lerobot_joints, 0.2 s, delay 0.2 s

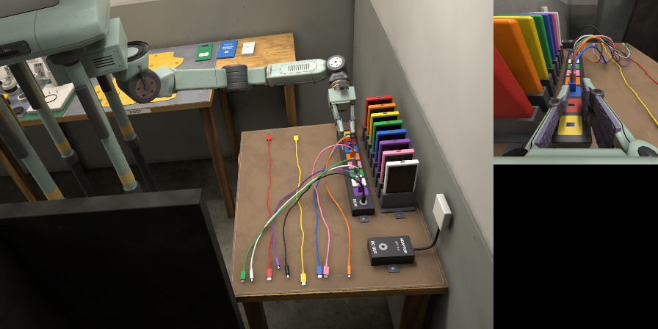R joints -25 66 66 58 56 81 80, 822 -241 834, -23 -90 -36, -97 25 0, 21. Torso joints 619. Base. Camera 403 -1226 1665, 7 75 -66, 97 -22 -15
{"j1.pos": -25.1, "j2.pos": 66.0, "j3.pos": 65.9, "j4.pos": 58.4, "j5.pos": 55.7, "j6.pos": 81.3, "j7.pos": 80.1, "grip.pos": 17, "t1.pos": 619.2, "forward.pos": 0.0, "left.pos": 0.0, "turn_left.pos": 0.0}

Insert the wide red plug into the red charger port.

{"j1.pos": -34.7, "j2.pos": 72.0, "j3.pos": 72.3, "j4.pos": 76.2, "j5.pos": 64.1, "j6.pos": 81.0, "j7.pos": 67.4, "grip.pos": 17, "t1.pos": 619.2, "forward.pos": 0.0, "left.pos": -0.2, "turn_left.pos": 0.0}
